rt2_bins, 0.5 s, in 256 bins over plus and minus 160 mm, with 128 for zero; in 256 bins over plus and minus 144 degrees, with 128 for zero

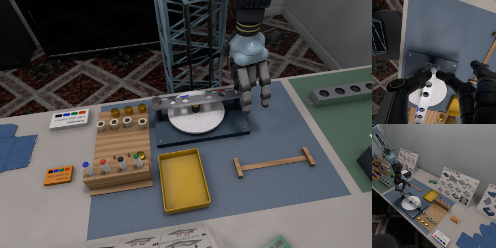R 524 -70 123, 1 1 -100, 100 1 1, 8, tips 0 -17 173, 30 94 176, 0 14 175, -30 95 176. Base. Camera 1010 -391 620, -62 18 -77, 34 94 -6

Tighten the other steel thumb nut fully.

0 128 128 129 128 128 128 183 128 101 136 128 152 113 128 163 141 128 151 113 128 128 128
